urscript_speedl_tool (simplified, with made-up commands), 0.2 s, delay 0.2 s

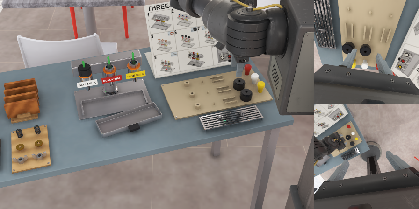R 475 684 1296, 0 100 0, 100 0 0, 110. L 279 1036 1342, 0 100 0, -16 0 99, 57. Base. Camera 1131, -2 67 74, 100 3 0

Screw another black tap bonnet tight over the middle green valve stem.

right: speedl(in_tool([0.000, 0.000, 0.000, 0.00, 0.00, 0.00]), a=5)
right: rq_move(0)
left: speedl(in_tool([-0.012, 0.001, 0.048, -0.03, 0.01, -0.04]), a=5)
left: rq_move(122)
set_base([0.000, 0.000, 0.00])
